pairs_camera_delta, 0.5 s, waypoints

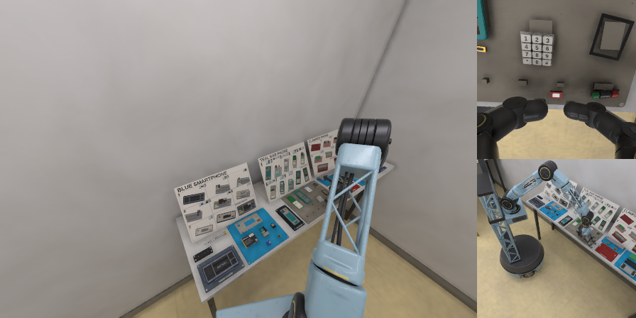R 588 271 995, 1 83 56, 86 -29 42, 18, tips 0 -22 158, 30 121 160, 0 19 160, -30 121 160. Base. Camera 1635, 0 -83 -56

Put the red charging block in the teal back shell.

position x=+1 y=+6 z=+4 rotation rx=+0.6 ry=+0.0 rz=+0.4 grip=-2 thumb thumb_x=+0 thumb_y=+1 thumb_z=+0 index index_x=+0 index_y=+3 index_z=-3 middle middle_x=+0 middle_y=-1 middle_z=+0 ring ring_x=+0 ring_y=+3 ring_z=-2 | base forward=+0 left=+0 turn_left=+0.0
